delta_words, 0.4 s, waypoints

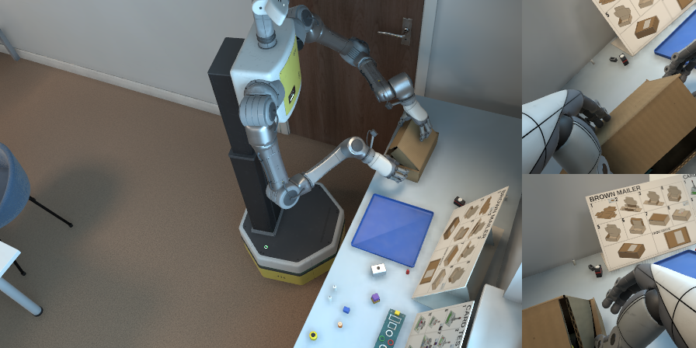R 307 1720 1269, 64 69 34, 45 2 -89, 39, tips 14 24 134, 25 79 135, 7 79 135, -12 79 131. L 367 1667 1412, -15 98 12, -78 -19 60, 87, tips 11 -3 135, 25 -106 135, 6 -106 135, -11 -101 131. Base. Camera 2587, -12 79 60, 99 15 0

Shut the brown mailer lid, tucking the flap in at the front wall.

R down 13 away 1 tipnear 1 open 17t497483501i500500500m500500500r500500500 L down 24 away 1 tipnear 4 tipright 5 close 15t500496500i500504501m501502501r500500500 B500500500
